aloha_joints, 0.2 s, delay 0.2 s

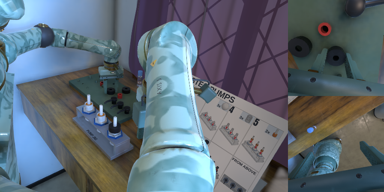R joints 125 53 -82 116 -117 134 -163, 441 -233 283, 0 0 -100, 0 -100 0, 110. L joints 97 63 -94 78 117 -94 -50, 557 461 34, 0 0 -100, -100 6 0, 41. Torso joints 200. Base. Camera 259 -546 614, 37 78 -50, 92 -39 8
[1.691, 1.099, -1.644, 1.357, 2.040, -1.633, -0.880, 0.37, 2.185, 0.930, -1.439, 2.025, -2.049, 2.335, -2.843, 1.00, 0.200, 0.000, 0.000, 0.000]

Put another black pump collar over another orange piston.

[1.736, 1.116, -1.637, 1.394, 2.075, -1.699, -0.825, 0.28, 2.186, 0.931, -1.438, 2.026, -2.049, 2.335, -2.843, 1.00, 0.201, 0.000, 0.000, 0.000]
